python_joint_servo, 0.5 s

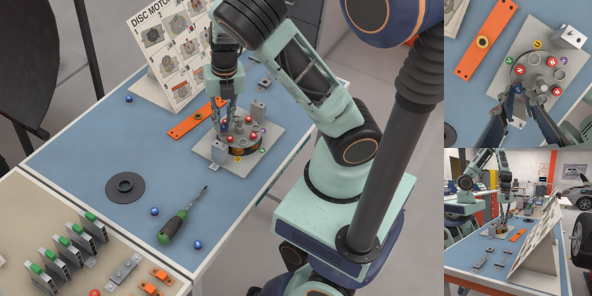R joints -47 35 -67 131 48 46 -8, 379 -57 81, 0 0 -100, -70 -71 0, 18. Torso joints 388. Base. Camera -149 731 1039, 37 -55 -75, -82 -57 1
arm.servo_j([-0.823, 0.608, -1.165, 2.278, 0.831, 0.795, -0.146])
arm.gripper.move(0.018)
torso.move(0.388)
base.move(0.000, 0.000, 0.000)

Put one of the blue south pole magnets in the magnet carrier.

arm.servo_j([-0.792, 0.629, -1.126, 2.283, 0.868, 0.773, -0.175])
arm.gripper.move(0.011)
